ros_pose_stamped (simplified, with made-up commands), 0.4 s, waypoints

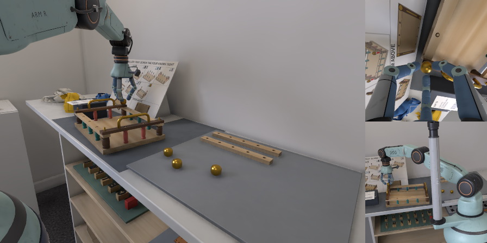R 505 468 104, 0 1 -100, -96 27 0, 29, tips 0 -22 146, 19 11 147, -20 11 146. Base. Camera 33 -362 284, 69 66 -30, 70 -71 3
pose: {position: {x: 0.5045, y: 0.4679, z: 0.1035}, orientation: {x: -0.602, y: 0.798, z: 0.003, w: 0.004}}
gripper: {position: 0.0290}
thumb: {thumb_x: 0.0000, thumb_y: -0.0225, thumb_z: 0.1464}
index: {index_x: 0.0195, index_y: 0.0110, index_z: 0.1466}
middle: {middle_x: -0.0196, middle_y: 0.0114, middle_z: 0.1463}
base: {forward: 0.0000, left: 0.0000, turn_left: 0.000}

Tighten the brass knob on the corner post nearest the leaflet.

pose: {position: {x: 0.5047, y: 0.4683, z: 0.0956}, orientation: {x: -0.862, y: 0.507, z: 0.000, w: 0.002}}
gripper: {position: 0.0291}
thumb: {thumb_x: 0.0000, thumb_y: -0.0218, thumb_z: 0.1464}
index: {index_x: 0.0196, index_y: 0.0110, index_z: 0.1465}
middle: {middle_x: -0.0192, middle_y: 0.0107, middle_z: 0.1462}
base: {forward: -0.0002, left: -0.0002, turn_left: 0.000}
